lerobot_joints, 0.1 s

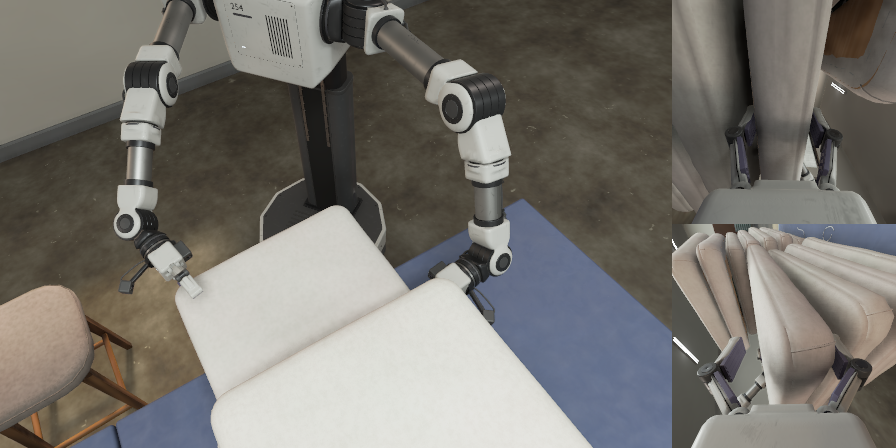R joints 91 -21 34 96 -46 -27, 762 179 247, 33 89 -32, -12 -30 -95, 96. L joints 102 55 67 90 -77 -58, 624 570 238, 86 -50 -3, 6 3 100, 62. Torso joints 757. Camera 998 646 1048, -52 -30 -80, -42 90 -6
{"right_j1.pos": 91.1, "right_j2.pos": -20.7, "right_j3.pos": 33.5, "right_j4.pos": 95.6, "right_j5.pos": -45.9, "right_j6.pos": -27.4, "right_grip.pos": 100, "left_j1.pos": 101.8, "left_j2.pos": 54.5, "left_j3.pos": 67.3, "left_j4.pos": 89.5, "left_j5.pos": -77.3, "left_j6.pos": -57.9, "left_grip.pos": 65, "t1.pos": 756.5}

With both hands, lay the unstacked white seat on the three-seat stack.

{"right_j1.pos": 92.1, "right_j2.pos": -21.6, "right_j3.pos": 29.6, "right_j4.pos": 78.7, "right_j5.pos": -42.3, "right_j6.pos": -11.5, "right_grip.pos": 100, "left_j1.pos": 103.3, "left_j2.pos": 55.1, "left_j3.pos": 68.3, "left_j4.pos": 88.0, "left_j5.pos": -75.4, "left_j6.pos": -59.3, "left_grip.pos": 55, "t1.pos": 756.8}
